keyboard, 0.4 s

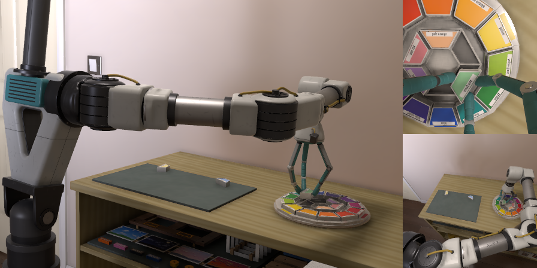R 318 438 1446, 0 100 0, -84 0 54, 27, tips 0 -30 199, 13 7 199, -13 7 199. Base. Camera 494, 1 19 98, 100 -4 0

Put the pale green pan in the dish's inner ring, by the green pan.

> d1 f16 w1 l1 x15
